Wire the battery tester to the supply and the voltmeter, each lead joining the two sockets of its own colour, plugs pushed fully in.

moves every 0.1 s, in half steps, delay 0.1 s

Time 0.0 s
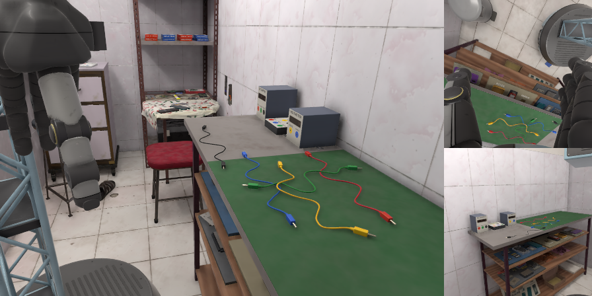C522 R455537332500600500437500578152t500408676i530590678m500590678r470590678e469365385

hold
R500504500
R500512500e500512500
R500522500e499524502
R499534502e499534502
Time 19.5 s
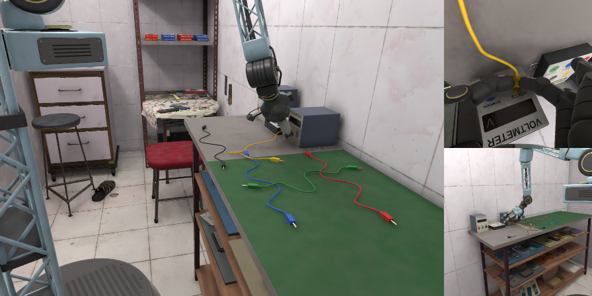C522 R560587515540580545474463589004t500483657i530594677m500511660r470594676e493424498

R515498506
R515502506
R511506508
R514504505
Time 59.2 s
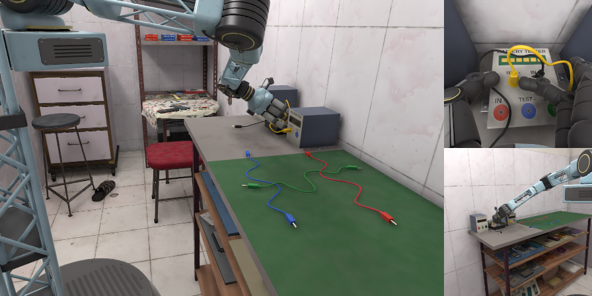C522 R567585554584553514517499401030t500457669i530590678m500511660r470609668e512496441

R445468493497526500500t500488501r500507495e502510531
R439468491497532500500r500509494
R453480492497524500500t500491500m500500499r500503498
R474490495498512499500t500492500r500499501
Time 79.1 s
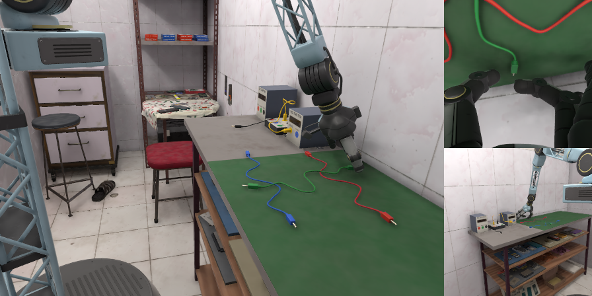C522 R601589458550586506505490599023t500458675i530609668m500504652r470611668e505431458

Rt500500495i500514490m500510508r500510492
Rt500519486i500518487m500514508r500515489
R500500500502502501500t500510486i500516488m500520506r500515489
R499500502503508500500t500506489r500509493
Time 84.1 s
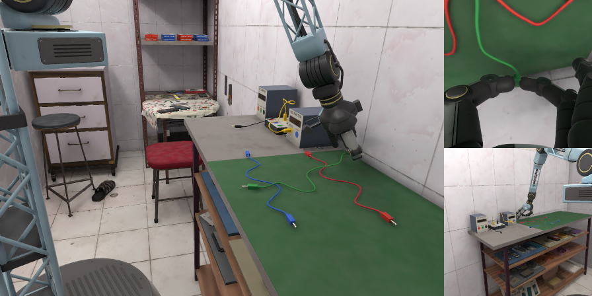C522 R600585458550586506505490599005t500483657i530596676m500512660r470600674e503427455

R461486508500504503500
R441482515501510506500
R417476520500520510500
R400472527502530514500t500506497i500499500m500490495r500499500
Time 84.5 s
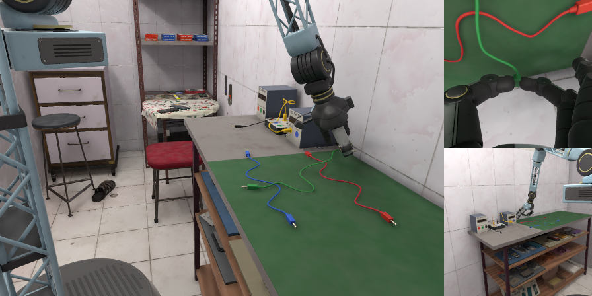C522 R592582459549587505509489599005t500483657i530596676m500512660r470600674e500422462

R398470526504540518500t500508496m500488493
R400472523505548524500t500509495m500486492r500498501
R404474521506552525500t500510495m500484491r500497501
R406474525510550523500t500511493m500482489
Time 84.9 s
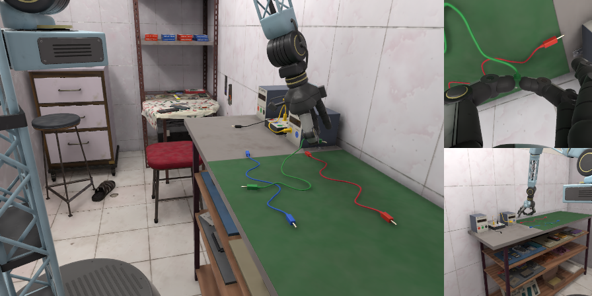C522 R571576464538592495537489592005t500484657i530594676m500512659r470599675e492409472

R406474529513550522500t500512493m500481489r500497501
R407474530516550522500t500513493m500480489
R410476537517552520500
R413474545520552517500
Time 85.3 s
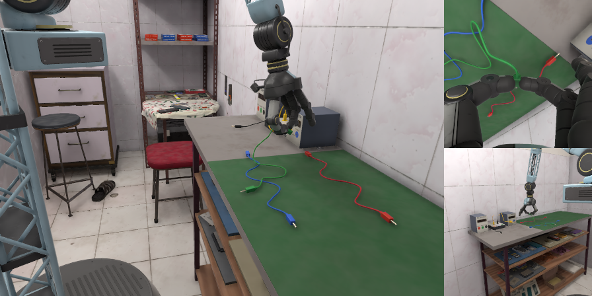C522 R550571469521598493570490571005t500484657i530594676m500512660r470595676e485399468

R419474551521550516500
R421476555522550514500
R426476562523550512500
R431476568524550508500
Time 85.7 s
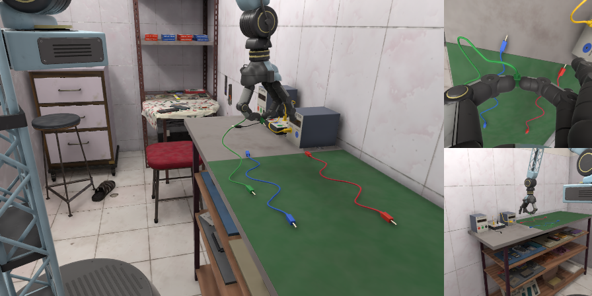C522 R531565480509600502592491538004t500484657i530594676m500512660r470595676e478391463

R436478575525550506500
R443480579526550505500
R447480583526550502500
R451480585526550499500
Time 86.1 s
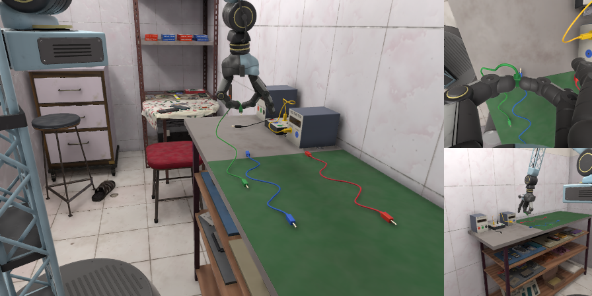C522 R517560495508598516600492500004t500484657i530594676m500512660r470595676e473386460

R455482589525550496500
R463484592525550494500
R469486594523548490500
R471486596521548488500e504508531
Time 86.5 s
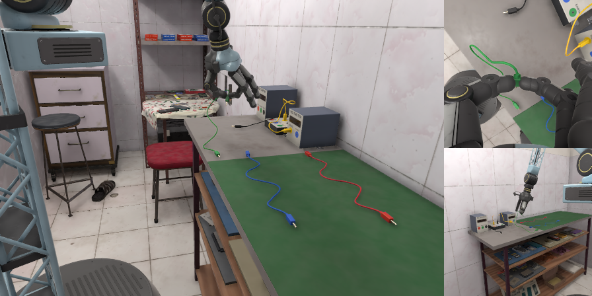C522 R507556515519594528592493461004t500484657i530594676m500512660r470595676e470383460

R477488598522550487500e507514550
R487490598522550484500e512520567
R505494596519548482500e518530579
R527502588514548481500e523542585
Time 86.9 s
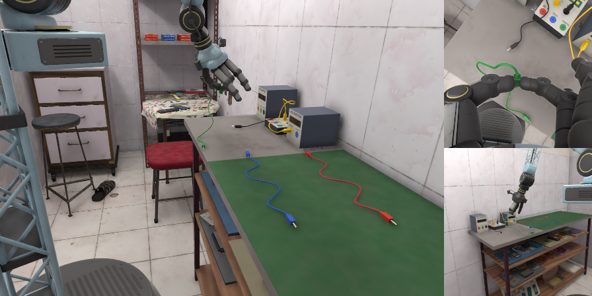C522 R502553536539587532570495429004t500484657i530594676m500512660r470595676e471386471

R556512565513550480500
R581518536511550478500
R592524507508548476500
R594526488506550475500
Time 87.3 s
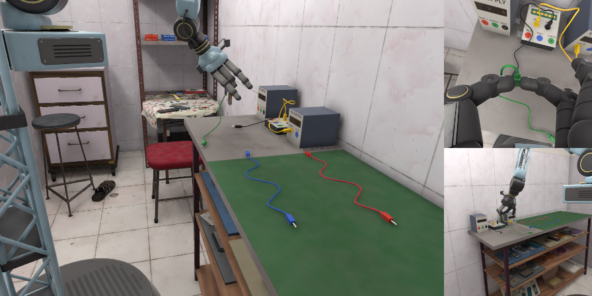C522 R513555550560577521538495408004t500484657i530594676m500512660r470595676e477396488

R594526478505550474500
R594528471502548474500t500514492m500478486r500499500
R600528467499546474500
R602528467497542478500
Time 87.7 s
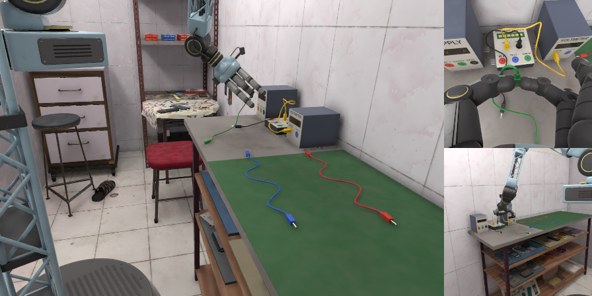C522 R534561546576564498501496400004t500484657i530594676m500512660r470595676e484411498

R596528469498532483500
R583526473498520489500e529556504
R564522478498510493500e525540494
R546520485500504497500
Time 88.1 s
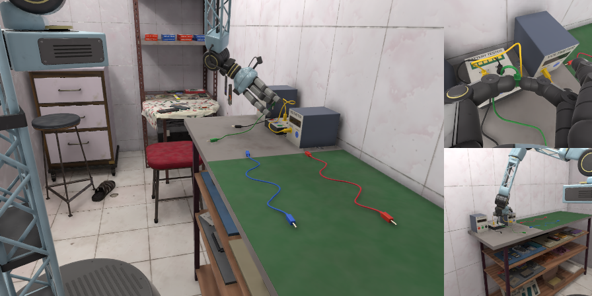C522 R554567539581555478476496403004t500484657i530594676m500512660r470594676e491425503

R523516492
R508512499t500510494i500499501m500483490r500499501
Rt500507497i500497502m500488494r500498501
Ri500498501m500489494r500499501
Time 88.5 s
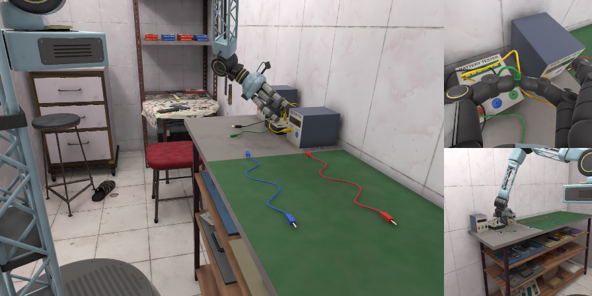C522 R560570537581554476474496403004t500484657i530594676m500512660r470594676e493429502

Ri500499500
Ri500501499r500501500
R498502499
R498506499500500497500
R500514500
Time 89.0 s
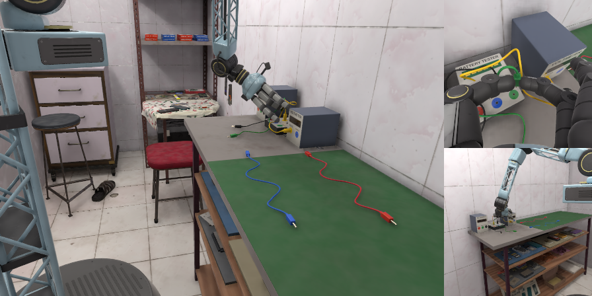C522 R560571537581554476474496403005t500484658i530593676m500512660r470594677e493430502

R498528503500500490500
R495538504501500486500
R495538504500500490500i500501500m500488493
R499530502499500494500m500489494
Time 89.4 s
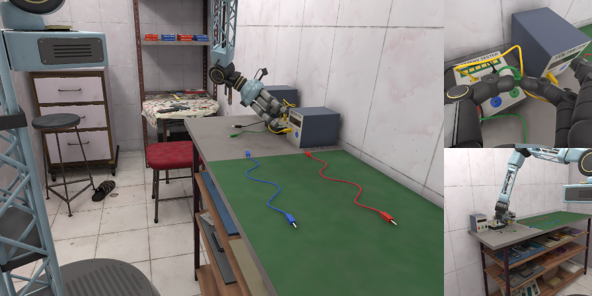C522 R559576537584549476474498403005t500484658i530594676m500512660r470594677e495437506

R500524500
R500522500
R500512500
R500506500
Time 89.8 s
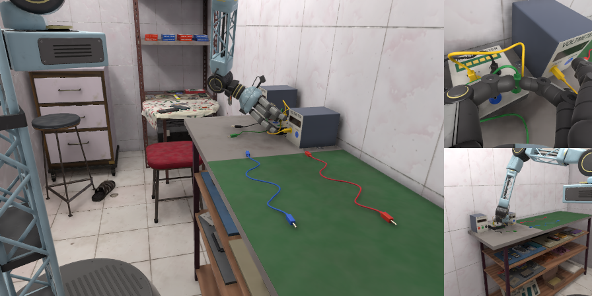C522 R559582538585547476474498404005t500484658i530595676m500512660r470594677e496443509

hold
hold
R500502500m500487493r500500499
R500508500t500509495m500485491
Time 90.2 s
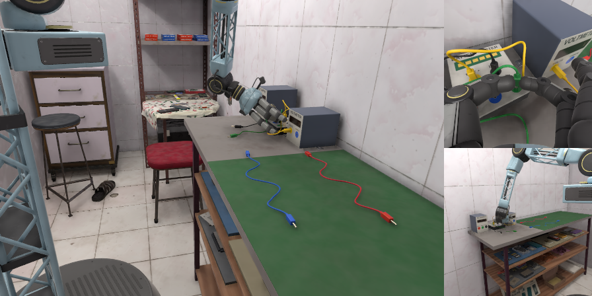C522 R559583538585547476474498403005t500484658i530595676m500512660r470594677e496444509

R500512500t500511494m500483490
R503514500t500512493m500481488r500501500
R506512499t500513493m500479487
R501510498t500514492m500478486
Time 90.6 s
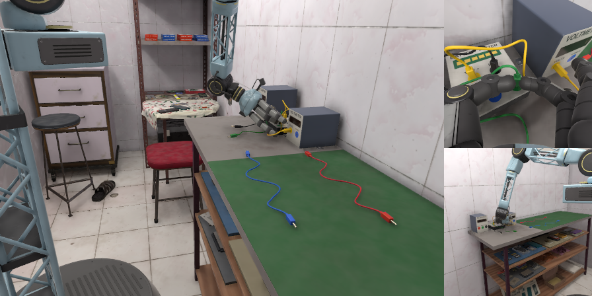C522 R559584538585546476474498403004t500484658i530595676m500512660r470594676e496445510

R497512498
R502514497
R508514496
R504514498
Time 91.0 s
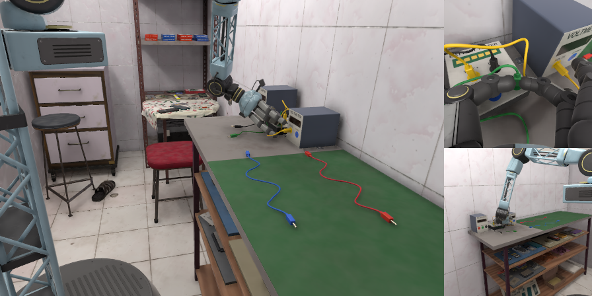C522 R559585538585546476474499403004t500484658i530595676m500512660r470595676e496446510

R499510502
R500514500
R504516498
hold
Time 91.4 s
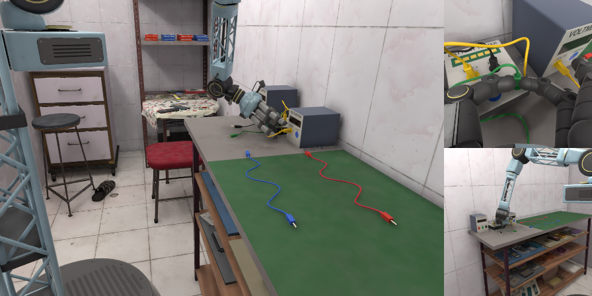C522 R559586538585546476474499404004t500484658i530595676m500512660r470595676e496447510

hold
R501508498t500513493
R498502499t500508495i500508496m500485491r500508496
R492500501t500499499i500517491m500499497r500517491
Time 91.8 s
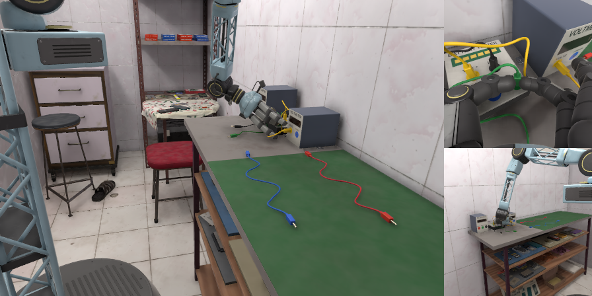C522 R559586538585547476474499403004t500484658i530595676m500512660r470595676e496447510

R482498504t500493501i500526484m500509500r500527483
R460494510t500492501i500519487m500511500r500522484
R440486513502502501500t500493501i500513489m500510502
R429476494503512512500t500497500r500515487
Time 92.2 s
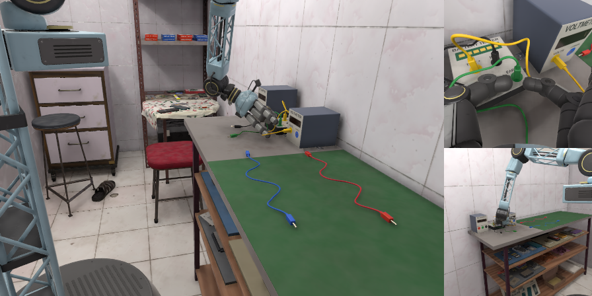C522 R554585539585547477475499403018t500478658i530619661m500519660r470612667e495446511

R430470470506524525500m500501500r500518485
R448472456512532534500r500506495
R466484449516536539500i500501500r500499501
R473488447518538539500e519452402
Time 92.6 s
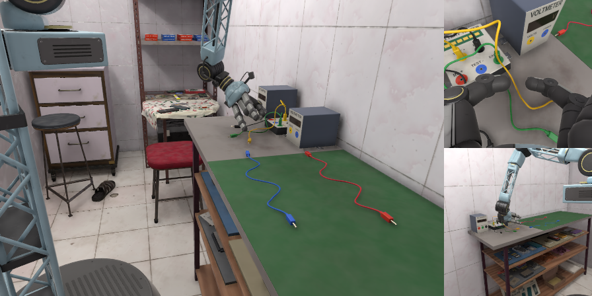C522 R541580532570563467459498409022t500476658i530624657m500522660r470628654e494434505

R475490446520538540500r500498502
R479490444523538540500
R479492444527536538500
R481494446529536534500
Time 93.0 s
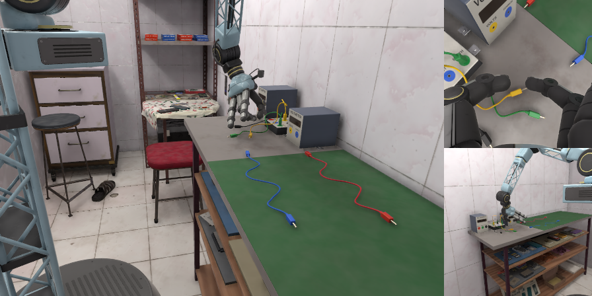C522 R535579521540584463437496423022t500476658i530625657m500522660r470625656e498426484

R481496443530536533500
R483496447532534531500e501488378
R486496449531534528500
R486496452532532524500
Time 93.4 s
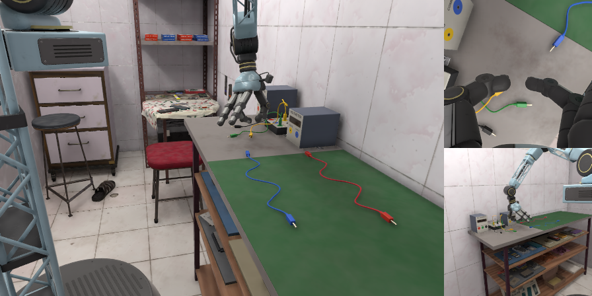C522 R531578510511597476420495440022t500476658i530625657m500522660r470625657e500422459

R486500452532530521500
R486500452532530521500
R487500455533530520500
R488502453534528515500
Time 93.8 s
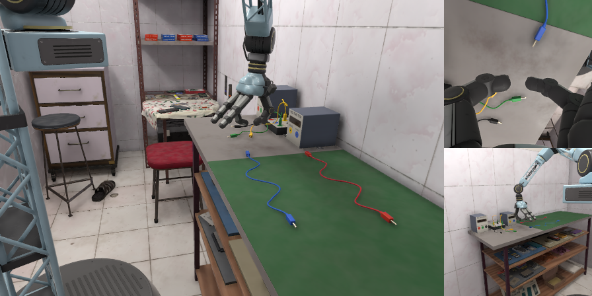C522 R528578500493600498409492458022t500476658i530625657m500522660r470625657e499424433

R488504453533528512500
R488504456533528512500
R488506456536528512500
R488512453536530509500
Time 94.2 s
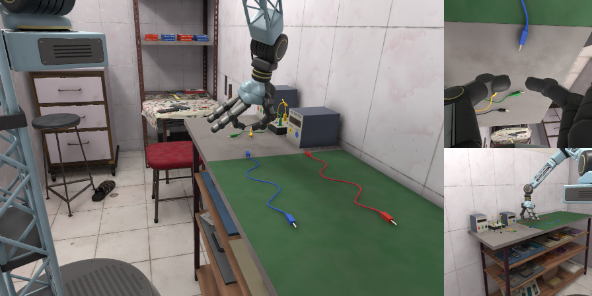C522 R525578491485596523403491476022t500476658i530625657m500522660r470625657e494431405

R489514452535528506500e440568370
R490522460528522503500e446572392
R492532467519516502500
R496532482512508501500
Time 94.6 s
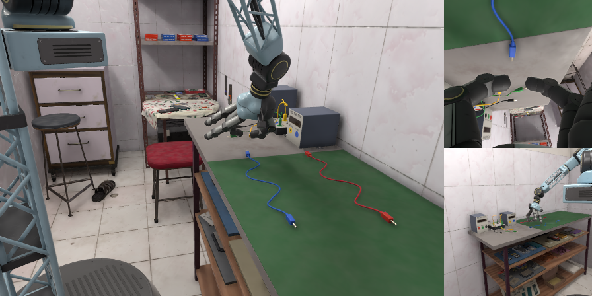C522 R523582482488588546401490492022t500476658i530625657m500522660r470625657e483445379

R499522494
R500510500
hold
hold
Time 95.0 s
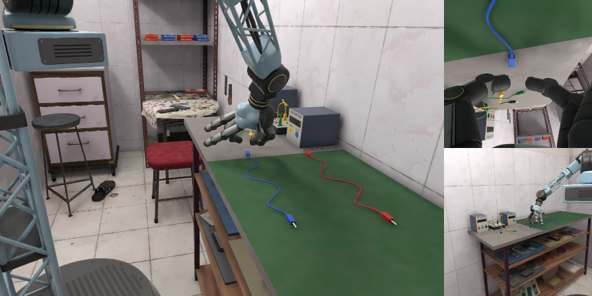C522 R523586480488586550401490494022t500476658i530625657m500522660r470625657e481453373

R501512498
R503524500499502502500
R506534499
R508538499498504499500
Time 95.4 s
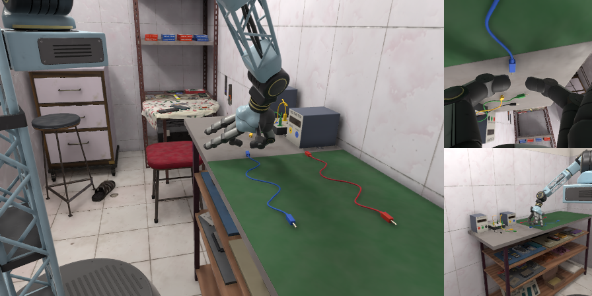C522 R524590480488586549401489495022t500476658i530625657m500522660r470625657e481454373

R506534499
R500528500500500500500
R500518500
R498514499
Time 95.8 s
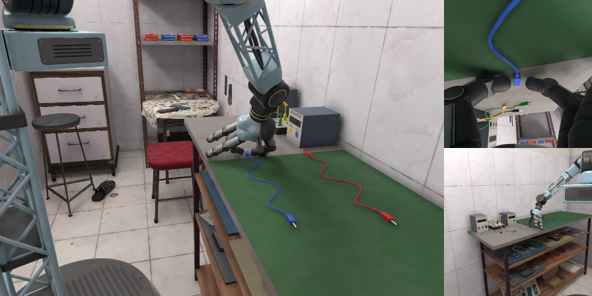C522 R525596480489586549401490496021t500477656i530625657m500522660r470625657e483459374

R497514498
Rt500497503
Rt500497504
hold
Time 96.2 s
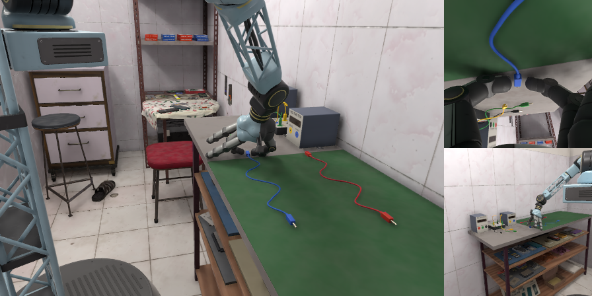C522 R525596480490586549401491495020t500478655i530625657m500522660r470625657e484459374

Rt500498504m500499500
R494508495t500502503m500495500
R493506492
Rt500503502m500495500
Rt500502502m500495500
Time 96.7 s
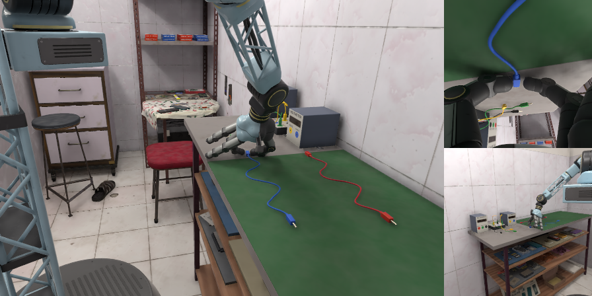C522 R525596479490587549401491495014t500480656i530625657m500517660r470625657e483459374

R496508499t500502502m500495500
Rt500502502m500495500
Rt500498501m500499499
R496506499t500502499i500498502m500493495r500496503
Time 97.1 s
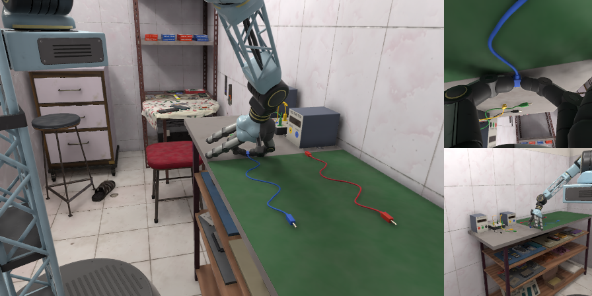C522 R525596479490586549401491496008t500482657i530625657m500513660r470625657e483459374

R496500499t500507496i500494505m500485490r500493506
R497490500t500511495i500491508m500481488r500493506
R499478502i500492507m500483490r500492506
R500472500t500509496i500492506m500486493r500492506
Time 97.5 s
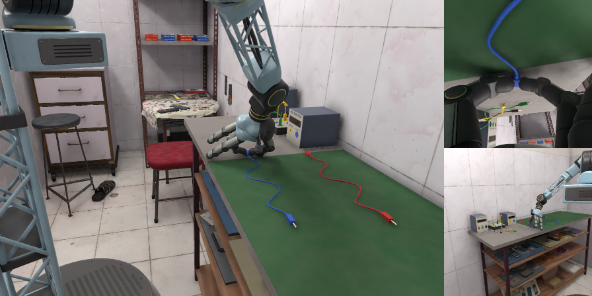C522 R524595479489586549401490496005t500483656i530618663m500511658r470618662e483458373

R500468500t500505498i500492506m500491496r500492506
R499466502i500494504m500492497r500492505
R499468502r500492505
R500476500r500492505
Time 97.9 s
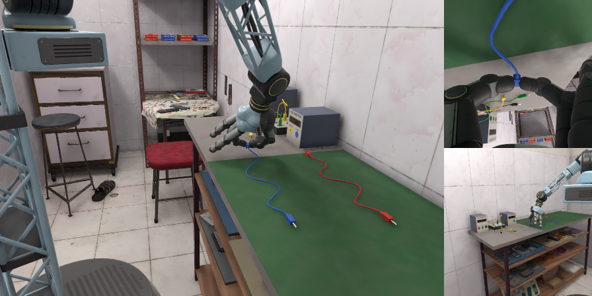C522 R524588479489586549401490496005t500483656i530608670m500512660r470608669e481454373

R500486500i500497502r500492505
R500496500
hold
hold
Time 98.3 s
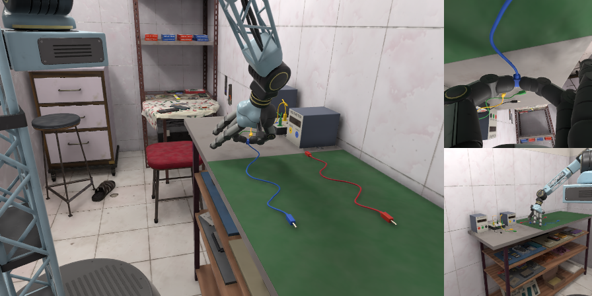C522 R524585479489586549401489496006t500483656i530606672m500512660r470600675e480451372

R502492501500502500500i500500499r500499500
R505484506500508503500
R514484515500526507500i500499500r500499500
R524490525499542512500i500494503m500491495r500497501
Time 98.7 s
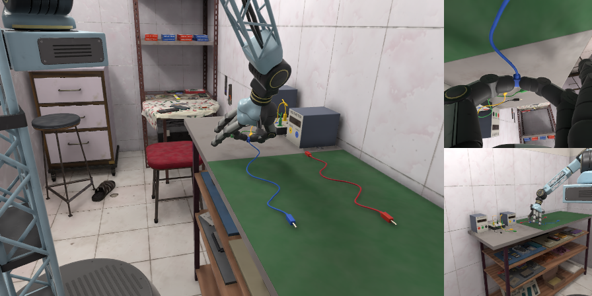C522 R525583480490586550401488501006t500483656i530604672m500512660r470598675e480450372

R528496529502550514500t500507497m500489494
R528502529504552515500t500508496i500494503m500487492
R528506526505552514500t500509495i500496502m500485491
R528508526506552512500t500510494i500497501m500483489r500499500
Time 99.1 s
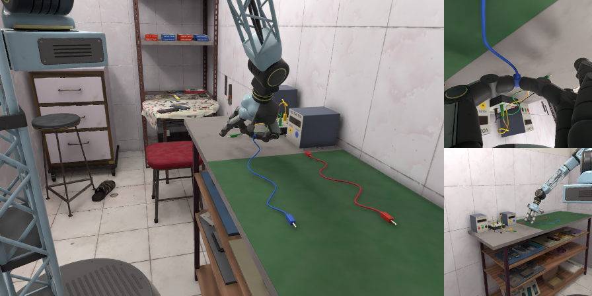C522 R531582486500585553410476537005t500483656i530598675m500511659r470596676e484444380

R528508526506554512500t500511493i500497501m500481488
R529508524507554510500
R531510526510552510500t500513493m500480488
R529510524511552508500
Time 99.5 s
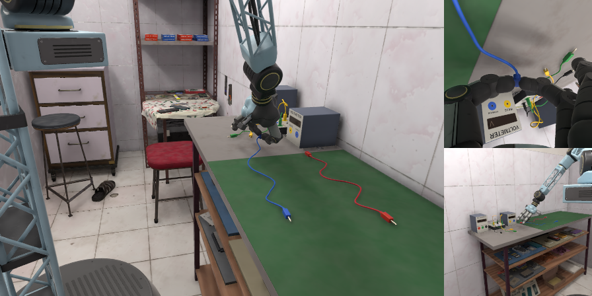C522 R538584492514582555434466567005t500483656i530595676m500511659r470595676e489438390

R530510523511554508500e530474570
R532508521511552506500e532468587
R540506523511548506500e533470590
R542504521508534503500e526482575
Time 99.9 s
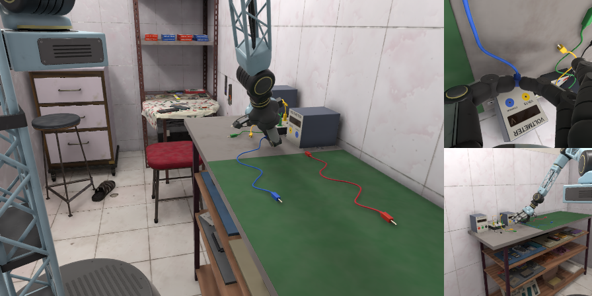C522 R545586497529579554466456583005t500484657i530595676m500511660r470595676e494434403

R532502511504518501500e516492545
R516500505
R507500500t500511494i500499500m500482490r500499501
Rt500508496i500498501m500487493r500498501
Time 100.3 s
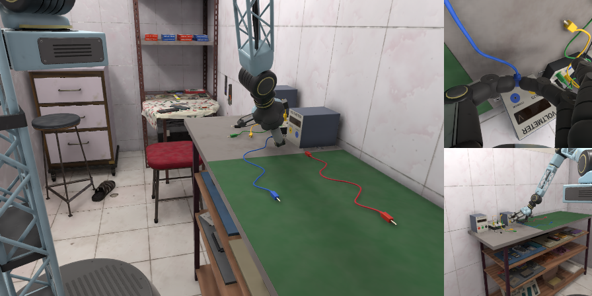C522 R551587500534578553476453585005t500484657i530595676m500511660r470595676e498433412

Rt500506497m500491496
Rr500499500
Ri500509496r500508496
Ri500513493r500513493
